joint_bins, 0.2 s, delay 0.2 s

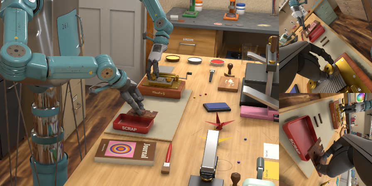R joints 37 61 -50 104 80 -40 -74, 490 -262 107, 57 -6 -82, 2 100 -6, 8, tips 16 30 124, 16 62 126, 7 45 63. L joints 95 38 -124 90 -46 34 111, 446 139 93, 0 0 -100, -1 100 0, 3, tips 2 -34 125, 31 -60 126, 7 -45 69. Torso joints 426. Base. Camera 843 -1717 755, -22 90 -36, 97 25 2

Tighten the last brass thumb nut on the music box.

128 128 128 128 128 128 128 0 128 128 128 128 128 128 128 128 128 128 128 128 128 128 128 128 45 137 131 127 119 125 127 128 128 128 128 128 128 128
